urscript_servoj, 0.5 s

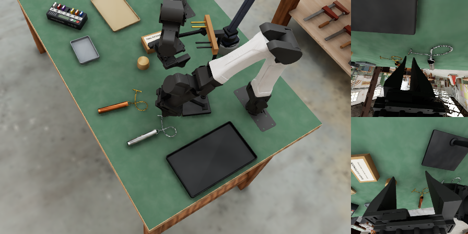R joints 54 31 68 79 90 50, 260 33 108, 3 3 -100, -7 100 2, 75. L joints 17 -2 134 10 81 -11, 385 183 30, 53 -32 -78, 52 85 0, 16. Camera 727 698 1155, -29 -38 -88, -87 48 8
servoj([0.9467, 0.5364, 1.1910, 1.3776, 1.5766, 0.8802]) # right
rq_move(0) # right
servoj([0.2979, -0.0424, 2.3470, 0.1828, 1.4202, -0.1992]) # left
rq_move(200) # left

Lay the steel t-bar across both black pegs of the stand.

servoj([0.2793, -0.0233, 2.3824, 0.1419, 1.3633, -0.2315]) # left
